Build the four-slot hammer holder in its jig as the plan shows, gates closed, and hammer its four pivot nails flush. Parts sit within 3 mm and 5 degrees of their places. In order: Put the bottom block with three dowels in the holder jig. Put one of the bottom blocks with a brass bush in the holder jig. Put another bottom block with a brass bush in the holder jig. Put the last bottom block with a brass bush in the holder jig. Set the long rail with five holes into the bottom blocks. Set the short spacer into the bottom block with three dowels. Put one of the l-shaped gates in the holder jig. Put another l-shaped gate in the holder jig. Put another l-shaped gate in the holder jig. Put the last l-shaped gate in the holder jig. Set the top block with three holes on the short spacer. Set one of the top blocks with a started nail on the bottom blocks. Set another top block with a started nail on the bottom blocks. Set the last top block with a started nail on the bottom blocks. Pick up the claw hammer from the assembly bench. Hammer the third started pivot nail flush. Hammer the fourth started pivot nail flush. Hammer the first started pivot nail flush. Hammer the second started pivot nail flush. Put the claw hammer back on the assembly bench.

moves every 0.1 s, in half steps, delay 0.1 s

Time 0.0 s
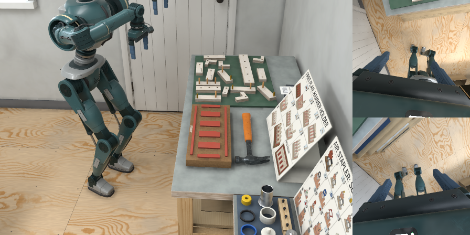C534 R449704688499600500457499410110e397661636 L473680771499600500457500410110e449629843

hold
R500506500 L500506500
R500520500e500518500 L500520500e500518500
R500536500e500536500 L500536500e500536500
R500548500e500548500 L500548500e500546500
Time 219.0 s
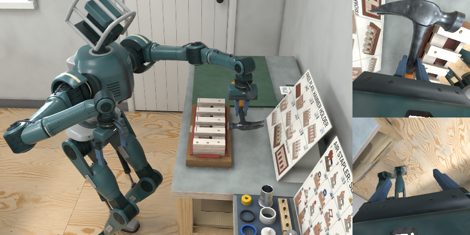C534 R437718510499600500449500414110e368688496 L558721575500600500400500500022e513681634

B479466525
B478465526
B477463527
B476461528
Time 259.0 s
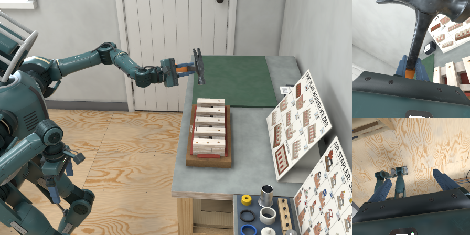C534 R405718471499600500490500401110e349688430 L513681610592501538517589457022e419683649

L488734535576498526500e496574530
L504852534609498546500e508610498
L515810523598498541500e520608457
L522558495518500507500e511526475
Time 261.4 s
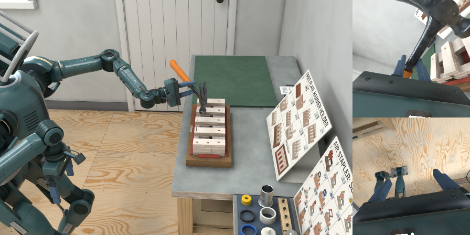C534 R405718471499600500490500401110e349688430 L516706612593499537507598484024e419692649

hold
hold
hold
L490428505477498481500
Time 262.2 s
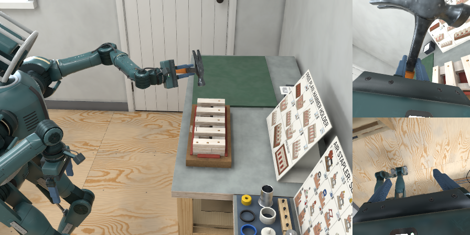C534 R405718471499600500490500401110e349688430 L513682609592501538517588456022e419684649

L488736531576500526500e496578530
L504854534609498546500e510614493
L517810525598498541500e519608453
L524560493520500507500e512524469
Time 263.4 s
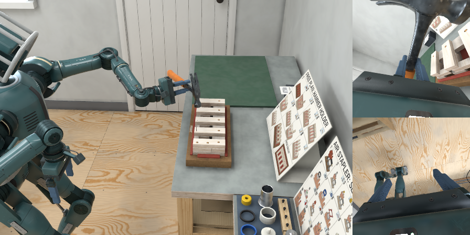C534 R406718471499600500490499401110e349688430 L511726617593496538503600503024e419701649

Re498496500 L524346469451502487500e502444498
L521302453450502495500e502416498
L503390450477504515500
L498470464495504516500
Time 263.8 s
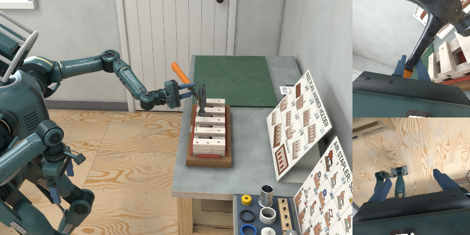C534 R405718471499600500490500401110e348688430 L516708612593500538507598483024e420692648

L501496488
L500496500500500500500
L498492500
hold
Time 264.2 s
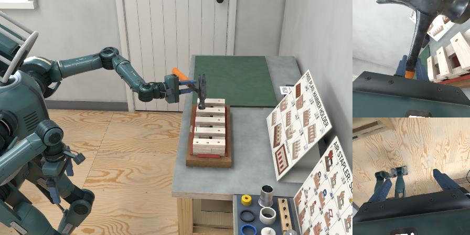C534 R405718471499600500490500401110e349688430 L516705607593509536498598481022e420689646

L498482496494500494500
L488420471475498481500
L477350443456494468500e508458461
L470308426446494461500e509440441
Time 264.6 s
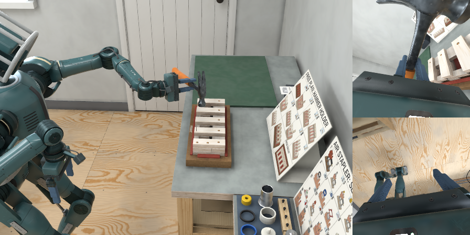C534 R405718471499600500490500401110e348688430 L515699605593507536503597475022e420688646

L470342432456496464500e507452442
L476530473514498493500e507512484
L487732515576500526500e507578522
L506852536609498546500e511618511
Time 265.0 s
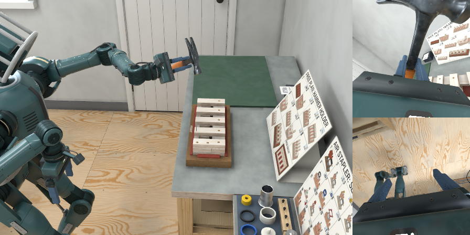C534 R405718471499600500490500401110e348688430 L509674592592496539522587455022e422680636

L516806527596498541500e510610467
L520564497521500509500e507526476
L523324473441502481500e500440498
L504164472400500460500e492380506
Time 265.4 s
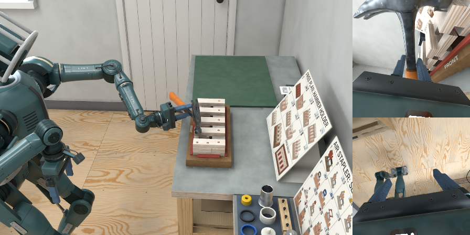C534 R405718471499600500490500401110e348688430 L511726597593496537502600506026e424699635

L469186484402500459500e486392503
L462426506477502489500e491470523
L481700525562500527500e500566536
L510854535607498546500e511618509
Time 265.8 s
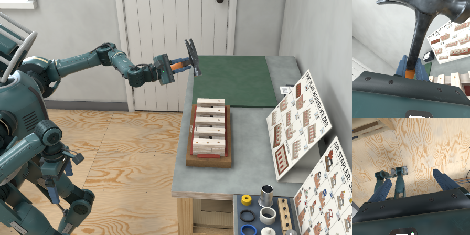C534 R404718471500600500490500401110e348688430 L508683594592496539519591464022e422686639

L518808527598500541500e512612465
L520564495523502509500e507526476
L522322471443502481500e498436500
L504166470401500457500e494382502
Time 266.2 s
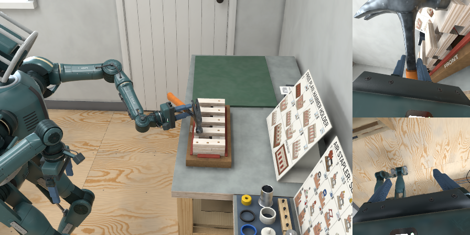C534 R405718471499600500490500401110e348688430 L511727598593497537501600506026e423699635

L471190480404500461500e486392501
L464432504477502491500e491474523
L481698523562500527500e502562530
L508854534607498546500e510618507
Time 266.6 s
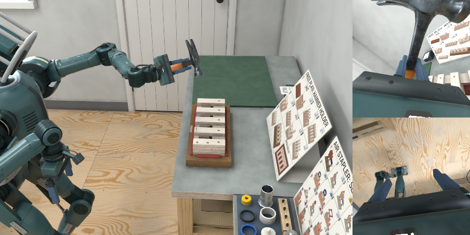C534 R404718471500600500490500401110e348688430 L508675593592496539523587456022e422680637

L517810525600500538500e510616467
L522562497522502507500e507528478
L524346467449502489500e502440492
L519314451446502495500
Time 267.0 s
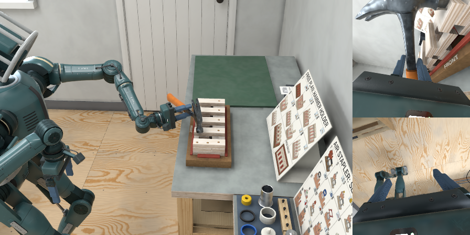C534 R405718471499600500490500401110e348688430 L511727598593495537503600506026e424699635

L501422442473504516500
L498504460495504518500
L501504484500502508500
hold
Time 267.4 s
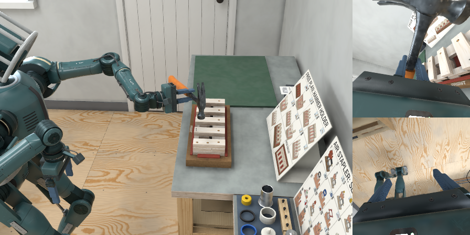C534 R405718471499600500490500401110e348688430 L514705588593508536498598482022e424689631

hold
L490426509475498481500
L483354517452494467500e491456521
L475312521444492459500e489442515
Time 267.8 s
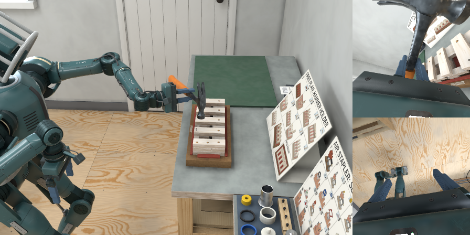C534 R406718471499600500490500401110e349688430 L513695589593505536506595471022e423684633

L475356521456494464500e491458511
L481536525514498493500e496514530
L486732533576498526500e504580534
L504852534611498546500e512620503
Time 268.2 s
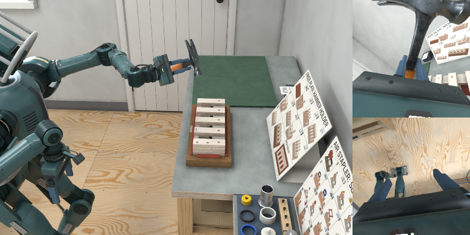C534 R405718471499600500490500401110e349688430 L509676593592497539522587455022e422681637

L518810527598498541500e510616463
L524566497521500509500e507528474
L523322473441500479500e500432496
L502172470402500459500e492378508
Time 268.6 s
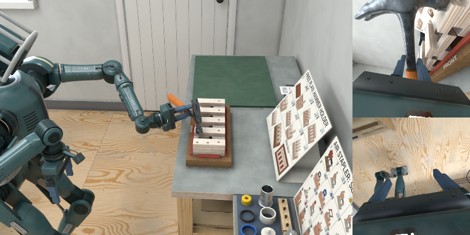C534 R405718471499600500490500401110e348688430 L512721597593496538505600499024e424694635

L469186482404502459500e486392509
L460426506477502491500e490474529
L479700527564500526500e502564530
L510854533607498546500e510618503
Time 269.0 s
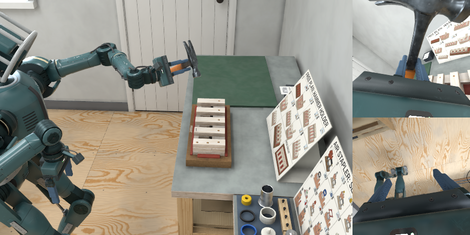C534 R404718471500600500490500401110e348688430 L507677594592496539523587456023e422681637

L520810527600500540500e512618463
L522562497523500509500e507528474
L523324473443502483500e502434496
L504170472402500459500e493380510
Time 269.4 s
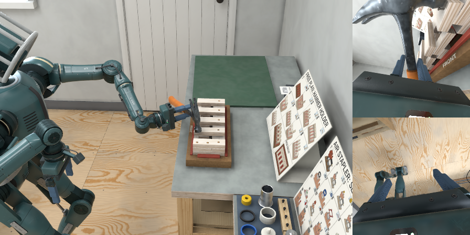C534 R405718471499600500490500401110e348687430 L512721597593496538505600499024e424693635

L469190480404502459500e486392507
L464426502477502491500e491470521
L481700523564500526500e502566528
L510854533607498546500e512618499
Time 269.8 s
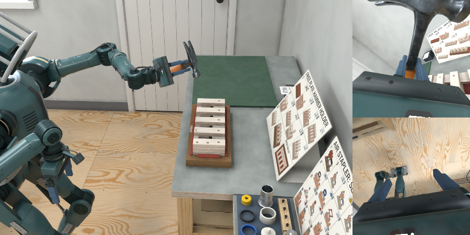C534 R404718471500600500490500401110e348688430 L507677594592496539523587456023e422681638

L518808527598500541500e512612461
L522560497522500507500e507530474
L526348466451502489500e500442496
L523306449448502495500e501420490
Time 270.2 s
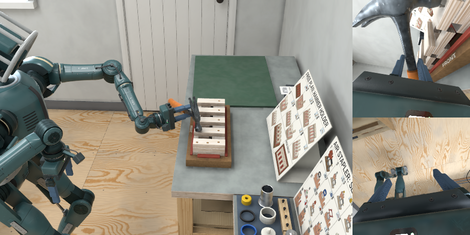C534 R405718471499600500490500401110e348688430 L510729599593495537503600505029e423700635

L505406444475504515500e503454474
L500488460495504516500e501484480
L501498486500502506500
hold
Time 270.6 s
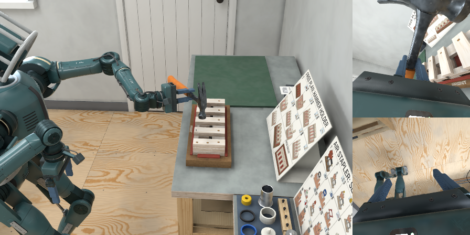C534 R405718471499600500490500401110e348688430 L514704588593508536499598481022e424688631

hold
L500496500
hold
L494460504485498489500
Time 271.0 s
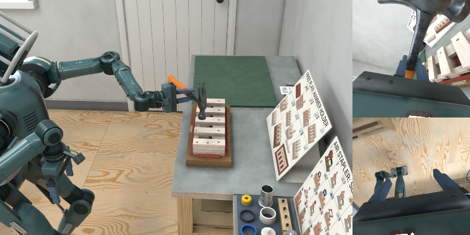C534 R405718471499600500490500401110e349688430 L514704588593508536498598482022e424688631

L485394511464496474500
L477342517448494463500e491454519
L475330519444494461500e489452515
L477446521481496479500e493488520
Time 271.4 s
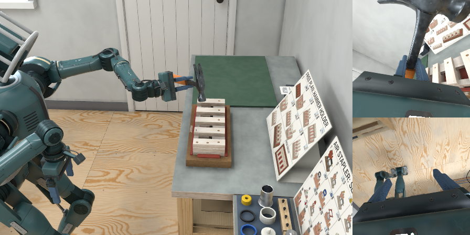C534 R405718471499600500490500401110e348688430 L511681591593501538517589457022e422680635

L480646529547498511500e500552534
L494810532596498539500e509604516
L512864531613498548500e511630473
L521696511561500525500e510576459
